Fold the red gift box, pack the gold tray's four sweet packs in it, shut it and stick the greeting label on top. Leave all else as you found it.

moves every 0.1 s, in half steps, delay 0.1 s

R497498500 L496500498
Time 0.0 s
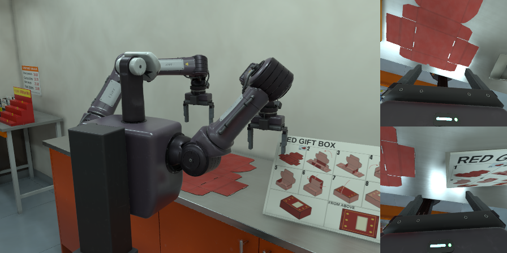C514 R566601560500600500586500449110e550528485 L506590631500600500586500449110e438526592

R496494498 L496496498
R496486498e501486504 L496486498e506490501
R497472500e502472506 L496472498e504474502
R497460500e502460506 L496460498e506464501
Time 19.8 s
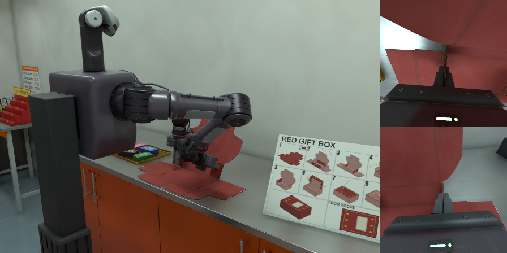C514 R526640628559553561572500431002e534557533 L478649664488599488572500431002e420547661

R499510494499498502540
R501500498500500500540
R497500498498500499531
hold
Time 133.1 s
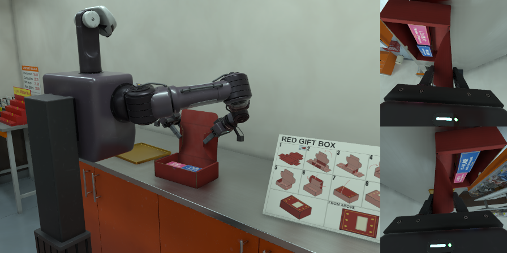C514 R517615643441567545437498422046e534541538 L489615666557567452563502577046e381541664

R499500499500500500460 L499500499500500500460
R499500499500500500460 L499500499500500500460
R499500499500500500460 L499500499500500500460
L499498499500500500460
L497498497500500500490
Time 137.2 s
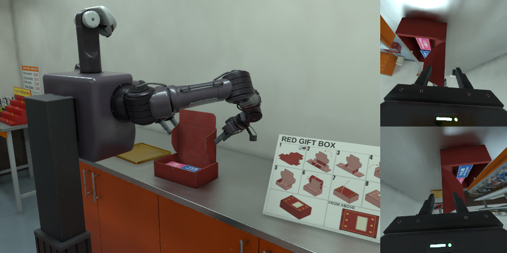C514 R530612635441567545437498422046e535539533 L477610677556569454563501578060e375536663

R514554505499494499500 L512396490558492523500
R516552506501494499500 L527400473556490522500
R516552509500494497500 L541410459546488524500
R513552512498494496500 L554428444535488524500
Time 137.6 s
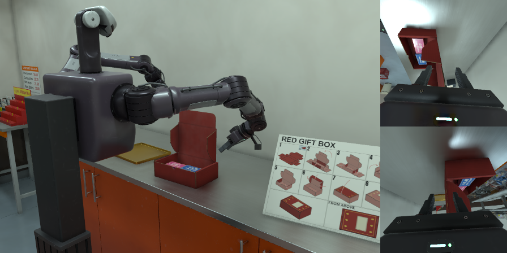C514 R534624636440568543441498420046e533544541 L479588677545589487561481577060e376515656

R512552514498494496500 L565450432524492525500
R510552512498494496500 L571470427515494525500
R506552514 L573486421511498524500e634480417
R501552514501498496500 L573500418508500524500
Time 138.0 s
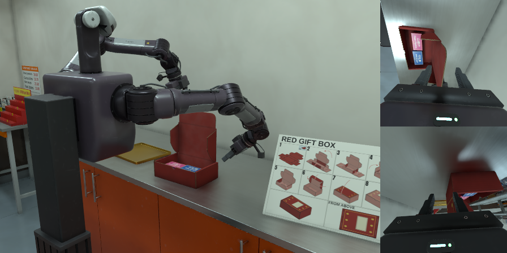C514 R538635639439570539445498417046e529552552 L493577663527596508559476577060e398502643

R499552513501498496500 L573508418507500522500
R485538516 L557526438503502517500
R460518523 L529552475502502507500
R446500526 L507570504
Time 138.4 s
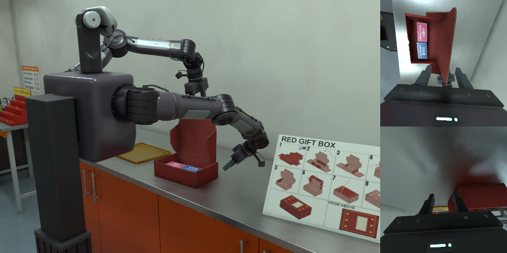C514 R538647643440570538446499416046e524562559 L509579647511599513563483576060e424504624

R443494521 L498574514
R459496509 L499556510
R483498498 L500526500
R495498493
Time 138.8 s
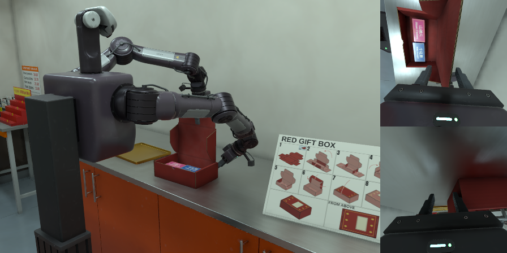C514 R527647648440571538446499416046e524560559 L511594649511599512563483576060e428512627

L497498494
hold
hold
hold
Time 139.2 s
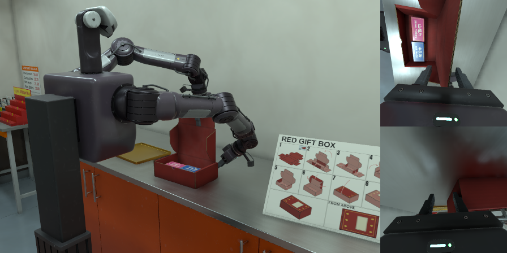C514 R528647647440571538446500416046e525559558 L512594648511599513563483576060e428512627

R493496499 L492500503
R493496499
L493498499
hold
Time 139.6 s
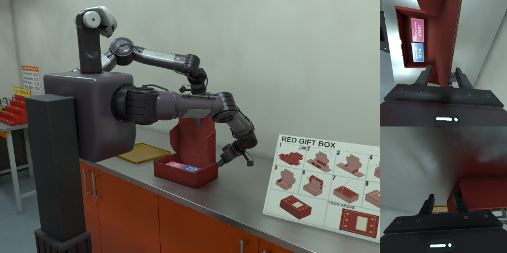C514 R527647647440571538446500416046e525559558 L511595649511599513563483576060e427512627

L494498500
L494498500500500500460
L494498500500500500460
L496498499500500500460
L496498499500500500460
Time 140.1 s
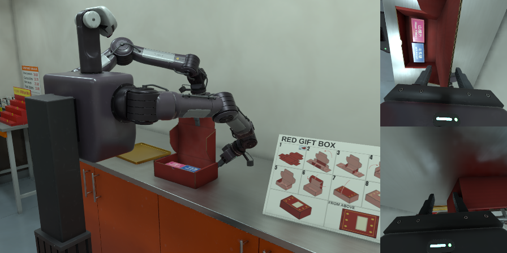C514 R527647647440571538446500416046e525559558 L511595649511599513563483576053e427512627

L496500499500500500461
hold
hold
hold
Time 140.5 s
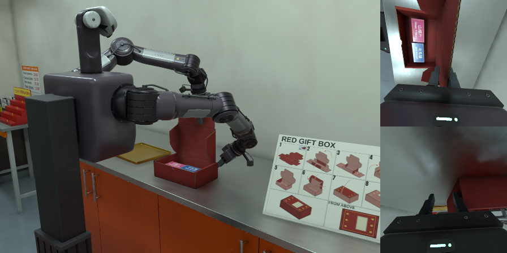C514 R527647647440571538446500416046e525559558 L511595649511599513563483576020e427512627

hold
hold
hold
hold
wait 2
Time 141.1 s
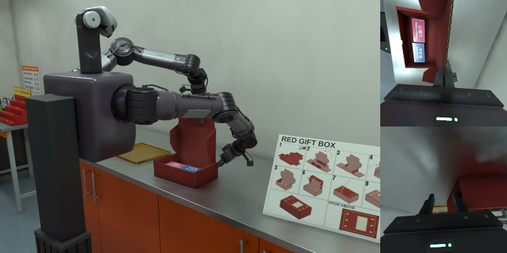C514 R527647647440571538446500416046e525559558 L511595649510599512563484576002e428512627

L497496500
L499496499
hold
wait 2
L493498496
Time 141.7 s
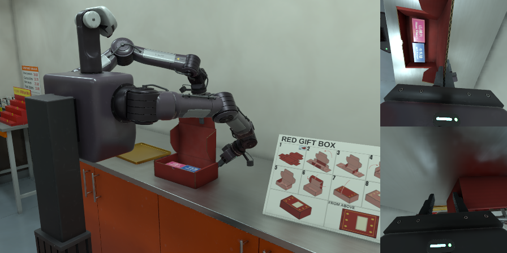C514 R527647647440571538446499416046e525559558 L511595649510599512564484575002e428512627

L493500496504500496500
L497502503515500487500
L503504511526500478500
L508506515533500473500
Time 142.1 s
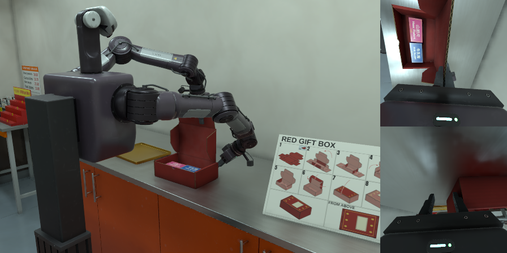C514 R527647647440571538446500416045e525559558 L511595649516597519563475574002e425510629

L509506517534500472500
L510508515534500472500
L509510517534500472500
L509512517534498472500
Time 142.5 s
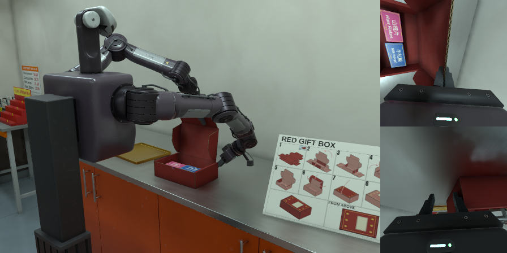C514 R527647647440571538446500416045e524559558 L514596652536584541555446564002e421508632

L509512517533498473500e516520504
L509514517533498473500e522534509
L511516518533498473500e526544510
L509518519533498473500e527556515
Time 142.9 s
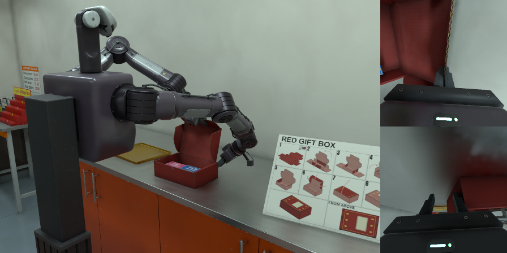C514 R527647647440571538446500416045e524559559 L517598655551562559540421547002e422510633

L508518518532498475500e526568519
L508520518532498475500e525578520
L508522518532498475500e523584519
L508522518532498475500e526578508
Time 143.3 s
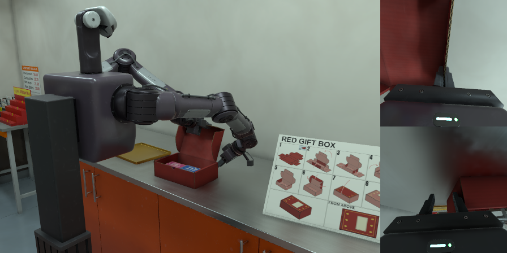C514 R527647647440571538446500416045e524559558 L520601658562534571522406526002e427523636

L505522515529498478500e532564489
L500514508518498487500e526538483
hold
hold
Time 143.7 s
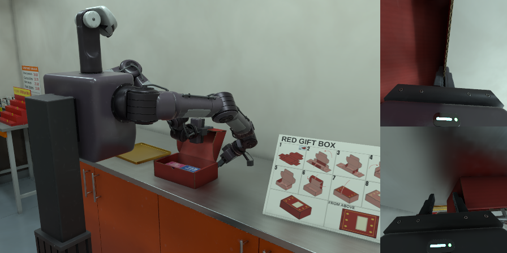C514 R527647647440571538446499416045e524559558 L522604661565512575508401509002e432535636

L493502499497498503500
L483490489485498513500
L471476476471498525500
L465472467463498531500
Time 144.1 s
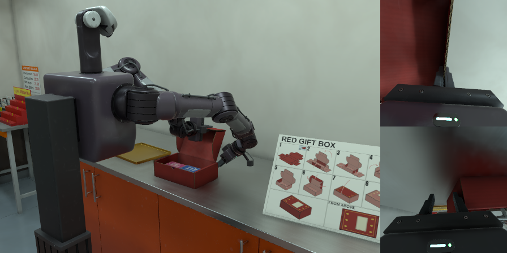C514 R527647647440570538446499416046e524559558 L520603659564522574515403517002e430532637

L465474465463498531500
L466478463464498530500
L469482466469500528500
L479488478481500518500
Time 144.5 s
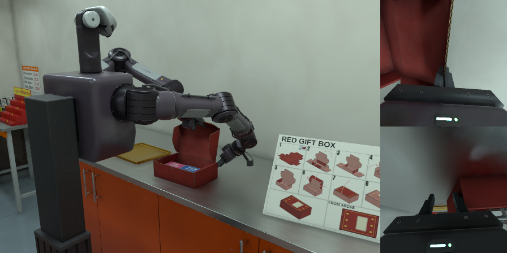C514 R527647647440571538446499416046e524559558 L513597651554556563536417542002e421522641

hold
hold
hold
hold
R494498495 L496498499500498500540
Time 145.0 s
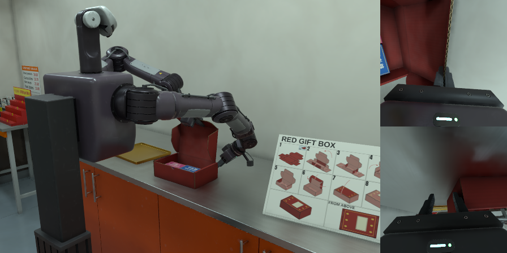C514 R527647647440571538446499416046e524559558 L512597650551562560540421547002e419520642

R494498492501502499500 L491496495500500500540
R493496493 L475484474500500500540
L459466453499500501540e490466488
R494496497 L457448449493500505540e483438474
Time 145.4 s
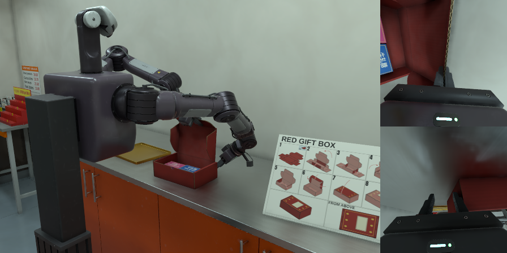C514 R527647646441571539445500416046e526558556 L509595646551563559541422548006e419519642

L463438460489500509540e475430468
L482432484486500512540e471448481
L503432508484500515528
L527444536482500516500
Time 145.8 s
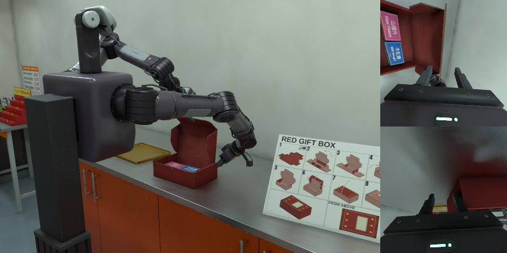C514 R526646646441571539445500416046e526558557 L504581640546570554546429553063e413506637

L543462556482500516500
L553490566484500515500
L555516564482500513500
L539542547483500512500
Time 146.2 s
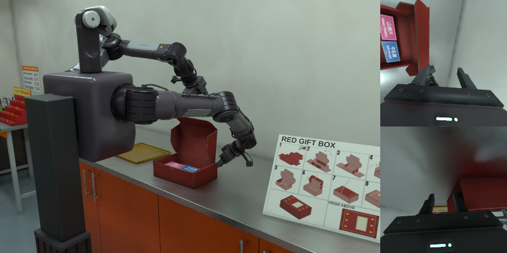C514 R526647646441571539445500416046e526559557 L514576652537582543554443562070e415507636

L515556522488500510500
L477546478489500509500
L445528441490500507500
L429530426496500504500
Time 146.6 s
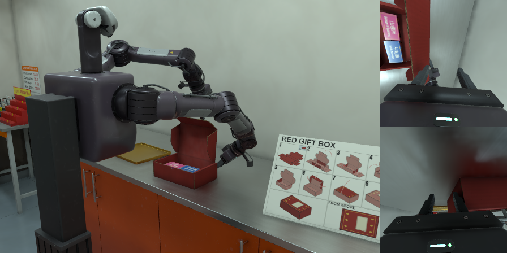C514 R527647646441571539445500416046e526558556 L515586653530589534558455568070e421513636

L428546422499500501500e477500519
L435556426e485492508
L441556434e493494502
L448562441e503510506
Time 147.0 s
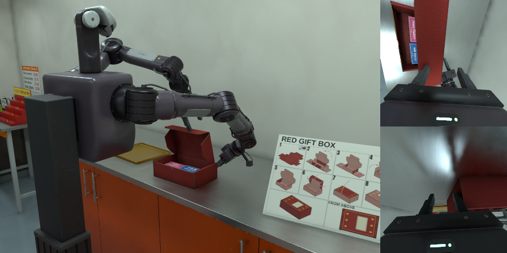C514 R526646646441571539445500416046e526558556 L501595637529590533558456568070e416511640

L454568449e513524507
L468568464e517530505
L481566480e520534505
L490564490e522544509
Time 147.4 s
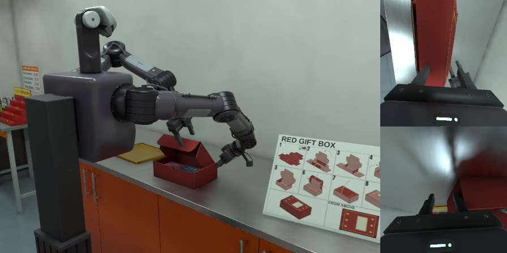C514 R526647646441571539445500416046e526559557 L493610627529590533559456568070e417515641

L497560500e519548512
L503550506e516538506
L505542507
L500536503
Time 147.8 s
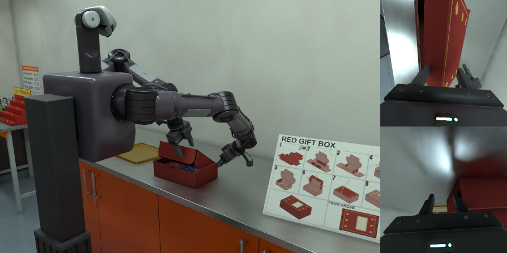C514 R527647646441571539445500416046e526559557 L493622627528590533559457568070e421523642

L496532499
L493530496
L493528496500500500500
L491522495490500507500
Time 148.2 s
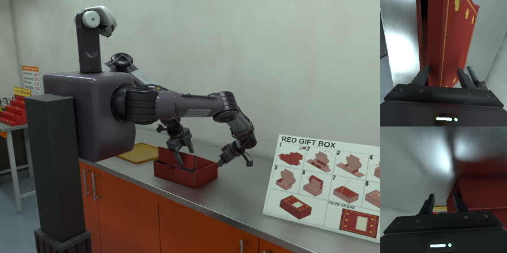C514 R527647646441571539445500416045e526559557 L492629626528590533559457568070e423527642

L491514495482500513500
L494506497488500510500
hold
L499502501499500501500
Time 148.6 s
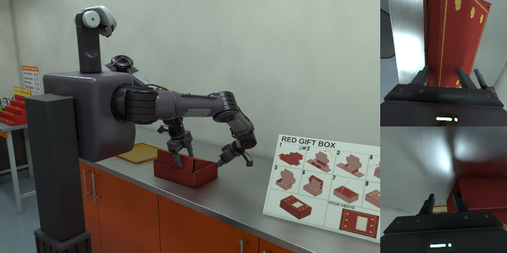C514 R527647646441571539445500416045e526559557 L491632625522594525562467572071e423530644

L499500501
hold
L499502501497500503500
L496508502488500510500
R500498497 L494514500477500519500
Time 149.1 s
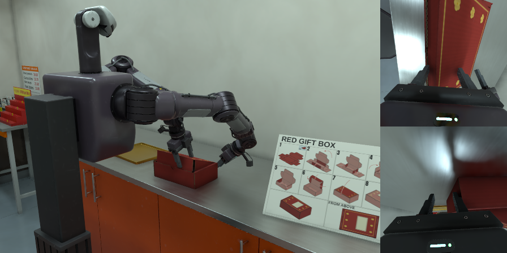C514 R527647646441571539445500416045e526559557 L491632625520595523562470572071e423530643

R511494491 L496518502471500525500
R519492488 L497516503475500521500
R497498497 L497498500500500500500
hold
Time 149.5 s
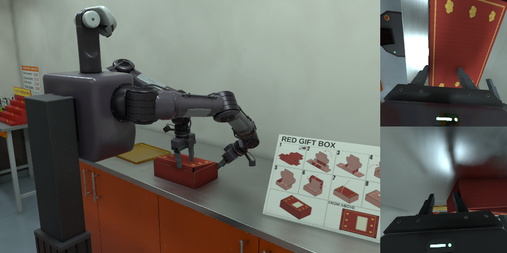C514 R529646645441571539445500416046e526558556 L491635625507599508565489575070e424534644

hold
hold
L497498500
hold
R500496497 L497502500497500503500
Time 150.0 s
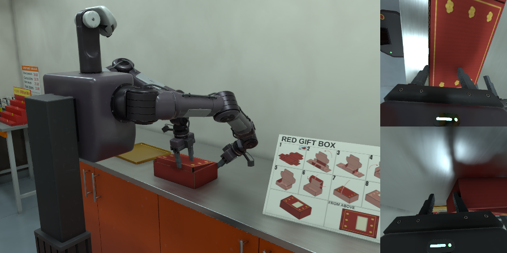C514 R528646646441571539445500416046e526558556 L491635625509599511565485575070e423533644

R510494495 L499506501489500509500
R521490492500502500500 L500510503482500513500
R528488488 L500512503481500515500
R531488485 L499514501483500512500
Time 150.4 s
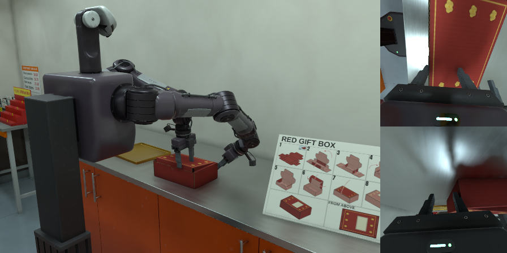C514 R530645645441571539445500417046e526558556 L491636625503600504565495576071e424534644

R531488485 L497510500490500507500
R522488488
hold
R498496496
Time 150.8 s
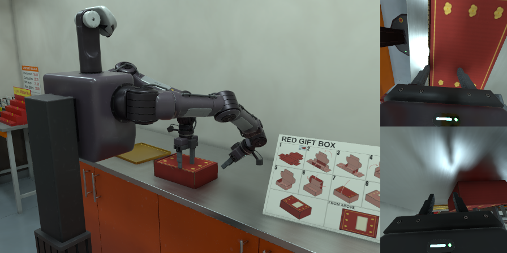C514 R537643642441571539445500417046e526558555 L491637625497600497565504576069e426537643

hold
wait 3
R497498497
hold
hold
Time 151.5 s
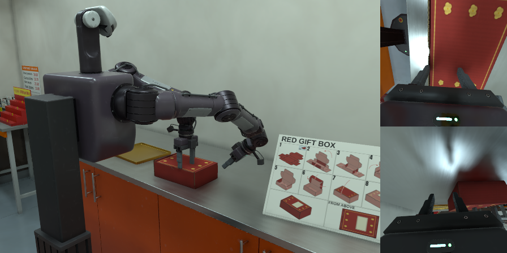C514 R538643641441571539445500417046e527558555 L491637625497600497565504576070e426537643

hold
R496496499500500500484 L497476500500500500460
R496496496499500499500 L497456503501494499500
R492492476495502493500 L497460521507464487500
R487488455491502489500 L493478540513434474500
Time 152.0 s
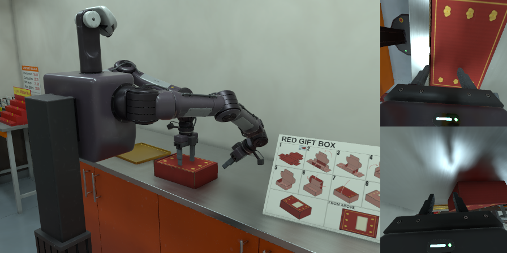C514 R538643641441571539445500417046e527557555 L492633626498600497564503577070e425534643

R484484444488502486500 L493484548513420468500
R484486444488500486500 L495484550509418464500
R485486440488500483500e514470458 L496486551504420460500
R486486435487502482500e515478451 L498486552501420457500
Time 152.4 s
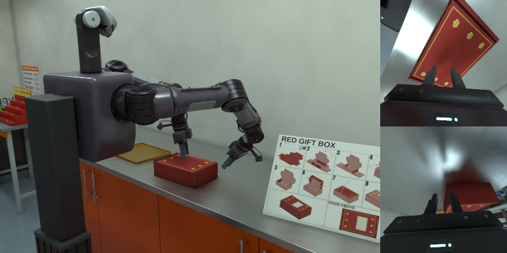C514 R535641631449579535443499418030e532546545 L491629635518598510512488598029e413535653

R486484435485502484500e512474454 L498484550495422455500
R486484435485502484500e507476460 L496482548491426451500e440524529
R483484436487502482500e505482459 L495482550488428448500e439526525
R483482438488502483500e504482460 L493482551484430447500e437530521
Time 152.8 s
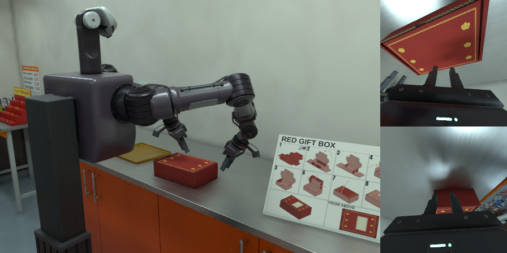C514 R533638617460588527442498419030e535540532 L491625647540588525452497588030e399540660

R485484437487502485500e504492460 L493482551478434444500
R486482435485502484500e503494462 L496480551476438440500
R486484435487502482500 L495482550472442439500
R485484437487500482500 L493480548469446436500
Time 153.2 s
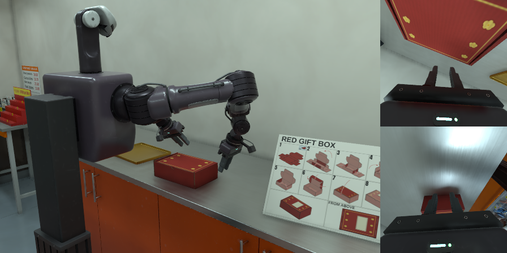C514 R530635603472594519440498420030e536538521 L491621658558572538422536551030e384547664

R486484435487502482500 L493480548466450433500
R486482435487502482500e499502469 L495480547463454431500
R486482435488502483500 L493478548462460429500
R488484434488502483500 L492478547460466428500e464534491
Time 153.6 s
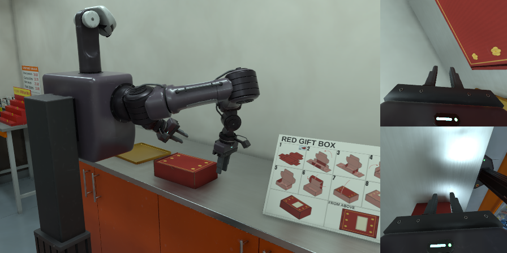C514 R527631589486598510439499421030e535536512 L490617669572551548440580506030e369557664

R488482437487502482500 L493478546459472427500e478536491
R488484440487502485500 L493478543461478431500e487538491
R491490462493502490500e497488494 L495486526476488456500e498524496
L499494507e504510498
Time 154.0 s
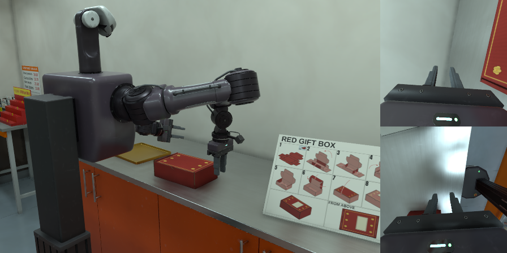C514 R525627575498600501437500422030e534535505 L488613679580526554490595469030e362565662

L501496499500500497500
hold
hold
hold
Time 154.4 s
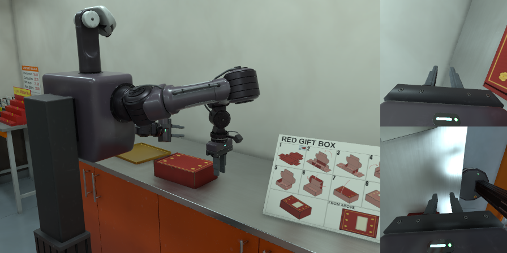C514 R525627574500600500437500422030e534534505 L488612681581522554498594465030e362566661

L498500496
L503500494
hold
hold
